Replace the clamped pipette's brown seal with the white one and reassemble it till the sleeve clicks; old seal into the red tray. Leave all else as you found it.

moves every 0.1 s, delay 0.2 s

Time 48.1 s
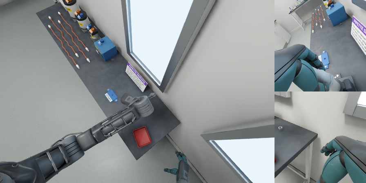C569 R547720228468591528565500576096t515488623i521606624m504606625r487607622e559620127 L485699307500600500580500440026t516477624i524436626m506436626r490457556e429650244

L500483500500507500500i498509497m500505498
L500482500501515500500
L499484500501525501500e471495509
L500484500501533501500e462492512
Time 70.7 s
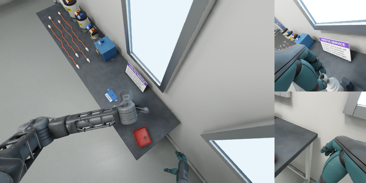C569 R547721228468591528565500576096t515488623i521606624m504606625r487607622e559620127 L484692308500600503520503402011t514469624i524442626m506445625r490457556e402639260

hold
Lt503485496
L500500500
Lt502492498i499504498m500502499
Lt499500500i500501500m500501500
Lt500502500i500498500m500498500
Lt500504500i500496500m500496500
Lt500505500i500492500m500490500r500501502
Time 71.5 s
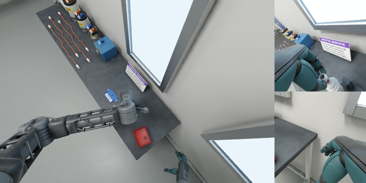C569 R547721228468591528565500576096t515488623i521606624m504606625r487607622e559620127 L484692308499600503520503402012t514470624i524441625m506444625r490457556e402639260

Lt501504500m500490500r500501505
Lt501500500i500497500m500494500r500501505
Lt501498500r500501506
L500497500r500501505
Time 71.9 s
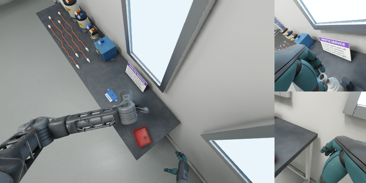C569 R547721228468591528565500576096t515488623i521606624m504606625r487607622e559620127 L484692308499600503521503402027t514475624i524433626m506434625r490458559e402639260

L500493500r500501504
L500490499
L501490498502500500500
L501493498r500500501
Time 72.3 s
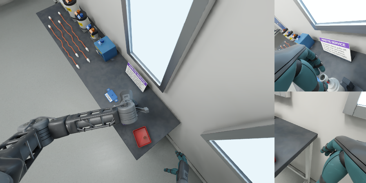C569 R547721228468591528565500576096t515488623i521606624m504606625r487607622e559620127 L484691308499600503521503402025t515473624i524434625m506434625r490459565e401639260

L501497498501500501500
hold
hold
hold
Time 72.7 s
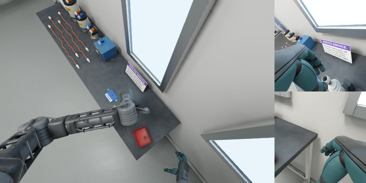C569 R547721228468591528565500576096t515488623i521606624m504606625r487607622e559620127 L485688307499600505521505402025t515473624i524434625m506434625r490460566e402639260

Lt500495500i500505500m500504500
hold
Lt500495500i500506500m500504500
Lt500495500i500506500m500504500
Lt500496500i500506500m500504500
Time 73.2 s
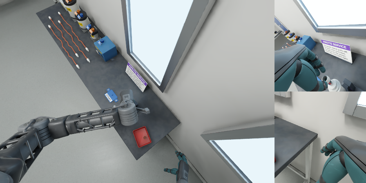C569 R547721228468591528565500576096t515488623i521606624m504606625r487607622e559620127 L485688307499600505520505402017t515469624i524438626m506437625r490460566e402639260

Lt500495500i500506500m500505500
Lt500495500i500506500m500505500
Lt500495500i499505500m500505500
Lt500495500m500505500
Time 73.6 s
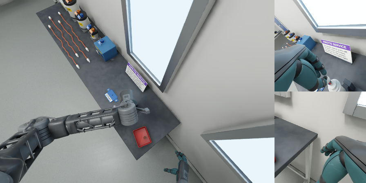C569 R547721228468591528565500576096t515488623i521606624m504606625r487607622e559620127 L485688307499600505520505402005t515464625i524445626m506442625r490460566e402639260

Lt500496500m500505500
L500501500t500495498i500503498m500502499r500500499
L500505500t501491497i499505498m500503498r500500497
L500507499t501492497
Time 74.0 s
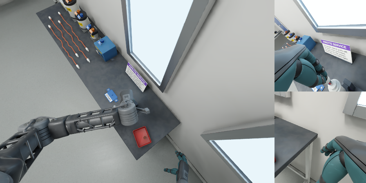C569 R547721228468591528565500576096t515488623i521606624m504606625r487607622e559620127 L485688307499600505520505402000t515459625i524448626m506448625r490460566e402639260

L500507499t500496499i499502500m500501500r500500497
L499509499t501493498i499504499m499503499r500500497
L499510499t501489496i499505498m499504498r500500497
L498512498r500500497
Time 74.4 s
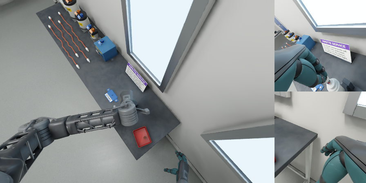C569 R547721228468591528565500576096t515488623i521606624m504606625r487607622e559620127 L485689307499600505520505402000t515458624i524450625m507449624r490460563e402639259

L498512498r500499497
L498511498
Li498507498r500499498
L498510499r500499498
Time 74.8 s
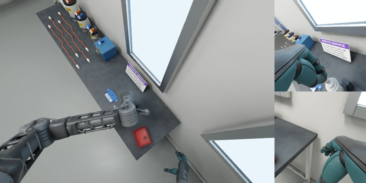C569 R547721228468591528565500576096t515488623i521606624m504606625r487607622e559620127 L485691307499600505520505402000t515457624i524451625m506449624r490459559e402640259

hold
Lr499499499
L499507499
L499503499e499499503
L499500499t501492497i498504498m500502499
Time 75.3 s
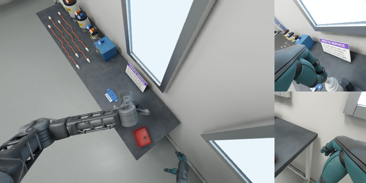C569 R547721228468591528565500576096t515488623i521606624m504606625r487607622e559620127 L485691307499600505520505402000t515457624i524452625m506449624r490458556e402640259

Lt501500499i500497500m500496500r501501504
Lt501510500i501488501m500490501r501501505
Lt500513501i500487500m500489501r501503507
Lt500511501i500488500r500502507
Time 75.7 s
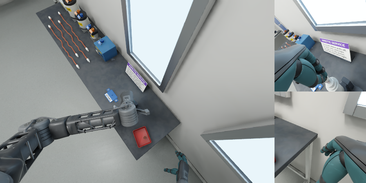C569 R547720228468591528565500576096t515488623i521606624m504606625r487607622e559620127 L485691307499600505520505402000t515457624i524450625m506448624r490458557e402639260

Li500491500
Li500498500
hold
L500501501
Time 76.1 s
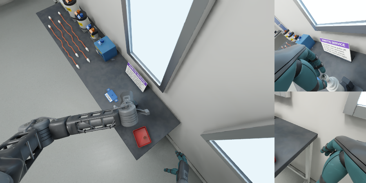C569 R547720228468591528565500576096t515488623i521606624m504606625r487607622e559620127 L485691307499600505520505402018t515469624i524436625m506437625r490460566e402639260

L499503502499500499500
L499503502t500495500i500505500m500505500
L499502501499500500500
Lt500495500i500505500m500505500
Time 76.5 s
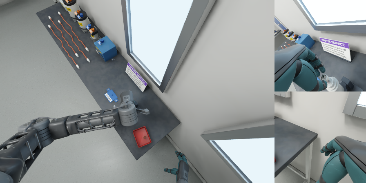C569 R547720228468591528565500576096t515488623i521606624m504606625r487607622e559620127 L485692307499600504520504402016t515469624i524438625m506438625r490460566e402639260

Lt500501500i499500500m500505500
Lm500505500
Lm500505500
Lt500496499i500503499m500500499
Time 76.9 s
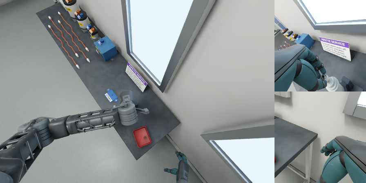C569 R547720228468591528565500576096t515488623i521606624m504606625r487607622e559620127 L485692307499600503521504402011t515468625i524440626m506444626r490460566e402639260

Lt501491498i500505499m500502498r500499498
Li500504499r500500497
Lr500500497
L500503499m500503499r500500497
L500507497t500497499i499503499r500500497
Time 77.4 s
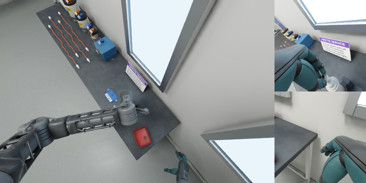C569 R547721228468591528565500576096t515488623i521606624m504606625r487607622e559620127 L485692307499600504521504402007t515465624i524441625m506445625r490460564e402639260

L500511497r500500497
L500514496r500499498
L500517496
L500520496
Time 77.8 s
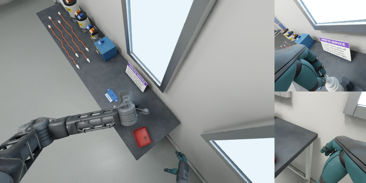C569 R547721228468591528565500576096t515488623i521606624m504606625r487607622e559620127 L485692307499600504521504402003t515461623i523442625m506445625r490460561e402639259

L500520496
hold
Lt502494499m500504498
Lt503493499i499505499r500499499
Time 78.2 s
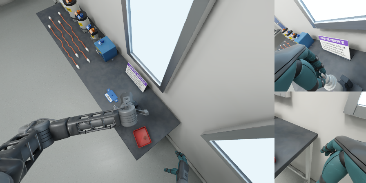C569 R547721228468591528565500576096t515488623i521606624m504606625r487607622e559620127 L484696307499600504521504402005t513463623i523441625m506444625r490459560e402640258

Lt503492498m500505498r500499498
L500510496i499506498m500506497r500499498
L500514496
L500517495t503492498r500499498
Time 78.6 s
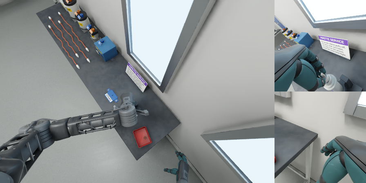C569 R547721228468591528565500576096t515488623i521606624m504606625r487607622e559620127 L484696307499600504521504402005t513462623i523441625m506444626r490458558e402640258

L500519494
L500521494
hold
hold
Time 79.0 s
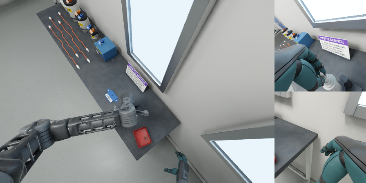C569 R546721228468591528565500576096t515488623i521606624m504606625r487607622e559620127 L485697307500600505521505402003t513460622i523441625m506444625r490457556e402640257

L500516496
L500510497
L500505499e500498503
L501501500t502496499i499504499m500505498
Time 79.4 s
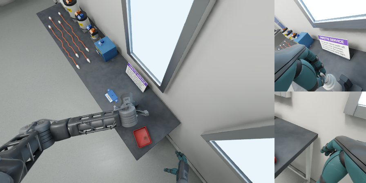C569 R547721228468591528565500576096t515488623i521606624m504606625r487607622e559620127 L485697307500600504521504402003t513460622i523441625m506443625r490457556e402640258

L501500501t501498499i500501500m500501499
Lt500500499i500498500m500498500
Lt501502499i500496500m500496500
Lt501504500i500494500m500494500
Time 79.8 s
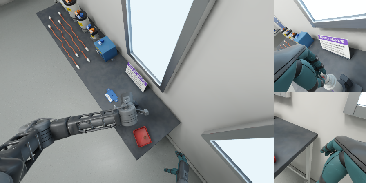C569 R547721228468591528565500576096t515488623i521606624m504606625r487607622e559620127 L484696307499600503521504402005t512462623i523441625m507444625r490457556e402640259

Lt503511501i500490500m500489500r500502504
Lt504513502i500494500r500501505
Lt503509501r500501505
Lt501503501r500501505
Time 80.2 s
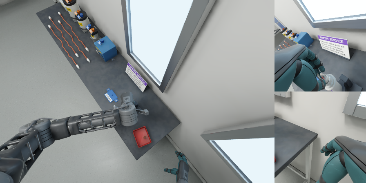C569 R547721228468591528565500576096t515488623i521606624m504606625r487607622e559620127 L485697307499600503520504402025t514472623i523432625m507433625r490458559e402640259

Lr500501505
Lr500501504
hold
hold
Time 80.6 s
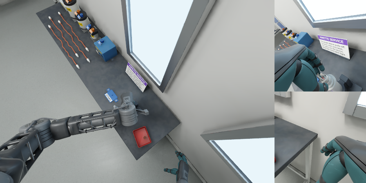C569 R547721228468591528565500576096t515488623i521606624m504606625r487607622e559620127 L485697307499600503520504402029t515475624i523432625m507431625r490459565e402640259

L499483501498500500500t500510500i500490500m500490500
L496468502497500499500
L482474502
L468493498499500500500e469487498
L462508496
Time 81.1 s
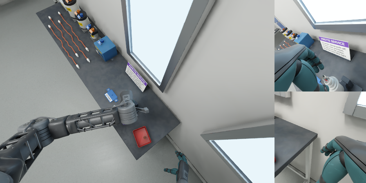C569 R547721228468591528565500576096t515488623i521606624m504606625r487607622e559620127 L484688308500600501520501402046t515483624i523423625m507423625r490460566e398638260

L465516497
L470526498
L474533498
L477538499
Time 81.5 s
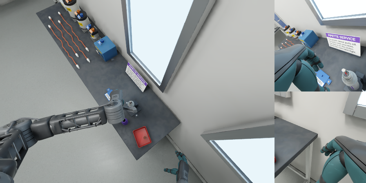C569 R547720228468591528565500576096t515488623i521606624m504606625r487607622e559620127 L470691307500600500521500402049t515485624i523422625m507421625r490460566e388633257

L480537499
L487523499
hold
L500500501
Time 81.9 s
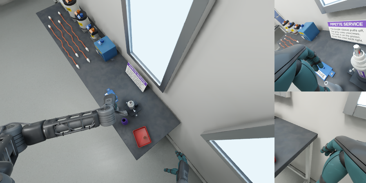C569 R547720228468591528565500576096t515488623i521606624m504606625r487607622e559620127 L459705306500600500521500402049t515485624i523422625m507421625r490460566e382631252

hold
L500503500e501498504
L501515501e505502502
L501528502t500499500
